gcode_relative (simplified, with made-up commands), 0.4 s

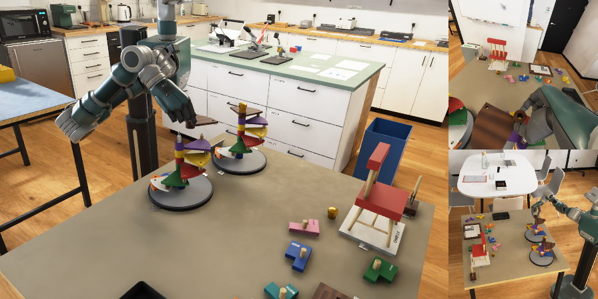R 275 -433 257, 28 33 -90, 76 -65 1, 12, tips 15 26 124, 15 61 125, 7 45 63, -10 43 56, -22 42 50. Base. Camera 534 -1244 623, -16 86 -48, 98 21 4

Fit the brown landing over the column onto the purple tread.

G91 G1 X-28.0 Y-4.3 Z-4.7 A0.0 B-0.1 C0.7 S0.0
